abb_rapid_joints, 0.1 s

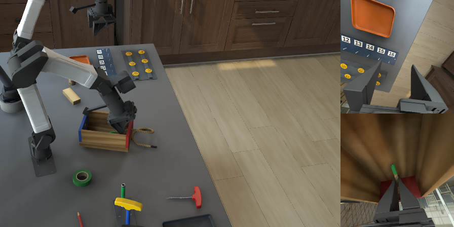R joints 3 -8 133 31 104 28, 348 -306 40, 42 -22 -88, 47 89 0, 6. L joints 0 25 73 82 89 0, 397 296 125, -1 -1 -100, 0 100 -1, 75. Camera 21 -1327 1075, 34 67 -66, 92 -38 9
T_ROB_R: MoveAbsJ [3.0,-8.2,132.5,30.6,103.9,27.6], vmax, fine, tool0;
T_ROB_R: g_MoveTo 5.9;
T_ROB_L: MoveAbsJ [0.3,24.9,73.4,82.1,89.2,0.5], vmax, fine, tool0;
T_ROB_L: g_MoveTo 75.0;

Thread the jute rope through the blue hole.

T_ROB_R: MoveAbsJ [2.7,-6.6,129.4,37.0,101.9,28.0], vmax, fine, tool0;
T_ROB_R: g_MoveTo 0.0;
